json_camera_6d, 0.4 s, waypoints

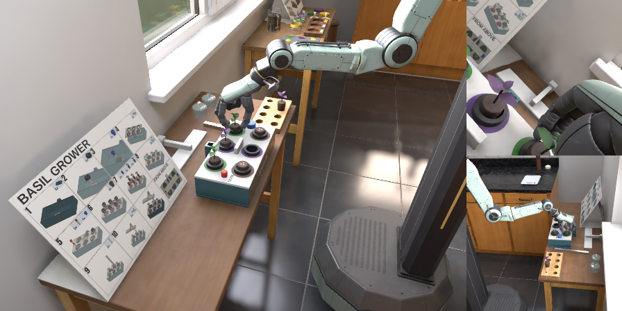R 5 -105 1172, -2 79 61, -100 -7 6, 33, tips 19 29 149, 31 80 150, 8 82 150, -13 51 68. Base. Camera 730, -1 -80 -60
{"arm": {"position": [0.005, -0.105, 1.172], "rotation": [-0.087, 0.603, -0.793, -0.996, -0.067, 0.058], "gripper": 0.033, "thumb": [0.019, 0.029, 0.149], "index": [0.031, 0.080, 0.150], "middle": [0.008, 0.082, 0.150], "ring": [-0.013, 0.051, 0.068]}, "base": [0.000, 0.000, 0.000]}

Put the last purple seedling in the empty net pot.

{"arm": {"position": [0.005, -0.105, 1.172], "rotation": [-0.078, 0.604, -0.793, -0.997, -0.057, 0.055], "gripper": 0.042, "thumb": [0.020, 0.026, 0.149], "index": [0.031, 0.086, 0.150], "middle": [0.008, 0.087, 0.150], "ring": [-0.013, 0.049, 0.079]}, "base": [0.001, 0.000, -0.001]}
